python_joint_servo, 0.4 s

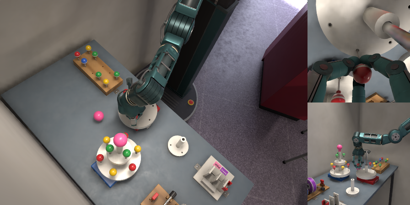R joints -19 40 53 -31 -94 -90, 569 132 108, -5 15 -99, -28 95 16, 0, tips 0 -7 151, 9 5 152, -6 3 152. Torso joints 772. Camera 872 328 913, -45 -20 -87, -64 75 15
arm.servo_j([-0.329, 0.695, 0.933, -0.537, -1.646, -1.573])
arm.gripper.move(0.000)
arm.move_thumb(0.000, -0.007, 0.151)
arm.move_index(0.009, 0.005, 0.152)
arm.move_middle(-0.006, 0.003, 0.152)
torso.move(0.772)

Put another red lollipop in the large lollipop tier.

arm.servo_j([-0.329, 0.697, 0.900, -0.536, -1.618, -1.557])
arm.move_thumb(0.000, -0.001, 0.148)
arm.move_index(-0.002, -0.001, 0.146)
arm.move_middle(0.004, -0.001, 0.147)
